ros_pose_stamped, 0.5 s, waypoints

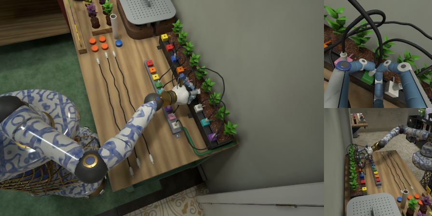R 766 -50 120, 92 14 -37, 13 -99 -7, 2, tips 0 -15 132, 4 1 132, -5 5 132. Base. Camera 379 -404 929, 23 36 -90, 93 -35 9
pose: {position: {x: 0.7661, y: -0.0500, z: 0.1195}, orientation: {x: -0.827, y: -0.034, z: -0.557, w: 0.064}}
gripper: {position: 0.0016}
thumb: {thumb_x: 0.0000, thumb_y: -0.0149, thumb_z: 0.1318}
index: {index_x: 0.0039, index_y: 0.0012, index_z: 0.1320}
middle: {middle_x: -0.0052, middle_y: 0.0052, middle_z: 0.1323}
base: {forward: 0.0000, left: 0.0000, turn_left: 0.000}

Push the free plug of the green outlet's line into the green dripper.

pose: {position: {x: 0.7661, y: -0.0500, z: 0.1055}, orientation: {x: -0.828, y: -0.034, z: -0.557, w: 0.063}}
gripper: {position: 0.0167}
thumb: {thumb_x: 0.0000, thumb_y: 0.0048, thumb_z: 0.1168}
index: {index_x: -0.0210, index_y: -0.0124, index_z: 0.1042}
middle: {middle_x: 0.0184, middle_y: -0.0108, middle_z: 0.1045}
base: {forward: 0.0003, left: 0.0005, turn_left: 0.000}
